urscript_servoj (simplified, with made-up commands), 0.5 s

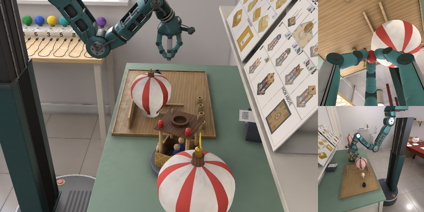R joints -2 24 114 20 -101 160, 511 52 248, 0 0 -100, -84 -54 0, 12, tips 0 -14 151, 13 8 152, -11 6 152. Torso joints 835. Base. Camera 504 -1227 838, -2 84 -54, 100 3 1
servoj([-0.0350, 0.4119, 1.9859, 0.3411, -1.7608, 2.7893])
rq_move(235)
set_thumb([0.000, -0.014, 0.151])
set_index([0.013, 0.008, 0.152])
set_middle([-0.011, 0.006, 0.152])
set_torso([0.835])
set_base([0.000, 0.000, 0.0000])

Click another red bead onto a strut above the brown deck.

servoj([0.2348, 0.5325, 1.7588, 0.4144, -1.6997, 2.6514])
rq_move(254)
set_thumb([0.000, -0.005, 0.147])
set_index([-0.001, -0.001, 0.144])
set_middle([0.001, 0.000, 0.145])
set_base([0.000, 0.000, 0.0001])
